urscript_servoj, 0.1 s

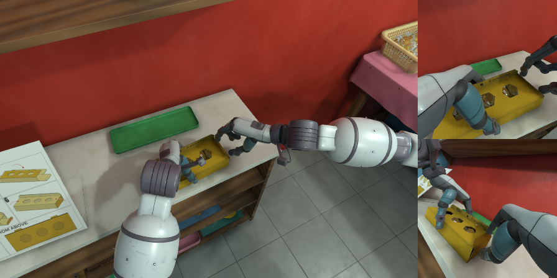R joints 91 52 -62 114 38 -35 50, 798 -72 62, 33 43 -84, 80 34 49, 26, tips 22 26 153, 22 90 155, 9 54 93. L joints 78 29 -32 107 42 -81 44, 812 76 41, 0 -35 -94, -100 8 -4, 104, tips 21 3 153, 30 -129 154, 6 -113 155. Torso joints 285. Base. Camera 397 222 782, 51 -29 -81, -51 -86 -1
servoj([1.5877, 0.9085, -1.0879, 1.9973, 0.6614, -0.6147, 0.8686]) # right
rq_move(199) # right
set_thumb([0.022, 0.026, 0.153]) # right
set_index([0.022, 0.090, 0.155]) # right
set_middle([0.009, 0.054, 0.093]) # right
servoj([1.3575, 0.5123, -0.5578, 1.8669, 0.7263, -1.4120, 0.7628]) # left
rq_move(32) # left
set_thumb([0.021, 0.003, 0.153]) # left
set_index([0.030, -0.129, 0.154]) # left
set_middle([0.006, -0.113, 0.155]) # left
set_torso([0.285])
set_base([0.000, 0.000, 0.0000])

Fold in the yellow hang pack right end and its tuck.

servoj([1.7074, 0.9330, -1.2268, 1.9184, 0.9590, -0.4536, 0.6151]) # right
rq_move(200) # right
set_thumb([0.021, 0.025, 0.154]) # right
servoj([1.3551, 0.5130, -0.5610, 1.8625, 0.7302, -1.4063, 0.7512]) # left
rq_move(65) # left
set_thumb([0.020, -0.026, 0.154]) # left
set_index([0.030, -0.122, 0.155]) # left
set_middle([0.006, -0.107, 0.155]) # left
set_base([0.000, 0.000, 0.0001])
